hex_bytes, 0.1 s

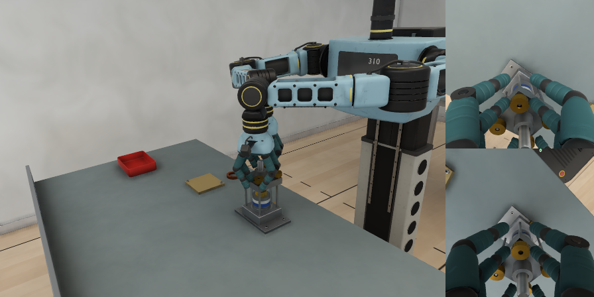R 90 385 857, 1 100 0, 96 -1 -28, 25, tips 19 -21 131, 19 20 131, -19 22 131, -19 -21 131. L 61 386 738, 0 100 -1, -93 0 37, 24, tips 19 20 131, 19 -20 131, -19 -21 131, -19 21 131. Base. Camera 530, -2 37 93, 100 6 0

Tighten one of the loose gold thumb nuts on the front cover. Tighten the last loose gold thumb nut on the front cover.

7F97D080380A7FE570C3B8008008008008008008008008008008008007FC7CA7FD7F47FB539C5F800800800800800800800800800800800800800800800
